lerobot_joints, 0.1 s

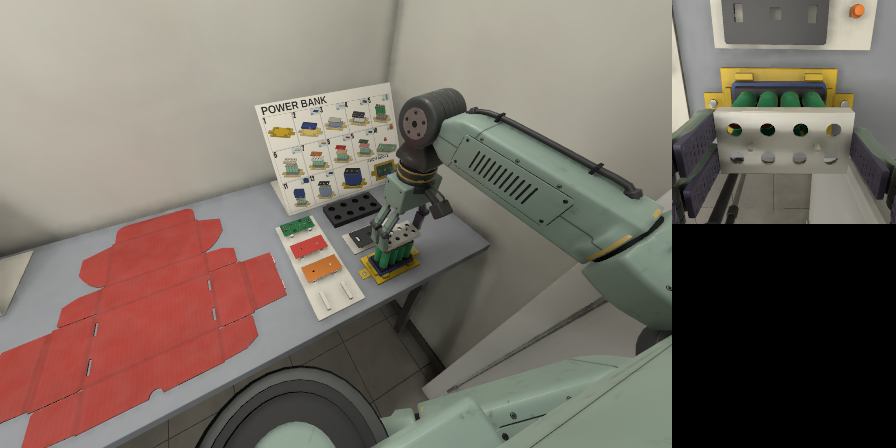R joints 109 106 -72 118 112 -98 8, 502 -289 105, 1 0 -100, 9 -100 0, 89. Torso joints 559. Base. Head -22 46. Camera 231 -31 490, 65 -26 -72, -38 -93 0
{"j1.pos": 108.8, "j2.pos": 105.7, "j3.pos": -71.7, "j4.pos": 117.5, "j5.pos": 112.4, "j6.pos": -97.9, "j7.pos": 7.6, "grip.pos": 74, "t1.pos": 559.4, "forward.pos": 0.0, "left.pos": 0.0, "turn_left.pos": 0.0, "pan.pos": -22.3, "tilt.pos": 45.8}

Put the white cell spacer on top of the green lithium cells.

{"j1.pos": 109.1, "j2.pos": 104.9, "j3.pos": -72.2, "j4.pos": 118.8, "j5.pos": 112.0, "j6.pos": -97.5, "j7.pos": 8.2, "grip.pos": 69, "t1.pos": 559.4, "forward.pos": -0.1, "left.pos": -0.1, "turn_left.pos": 0.0, "pan.pos": -22.2, "tilt.pos": 45.8}
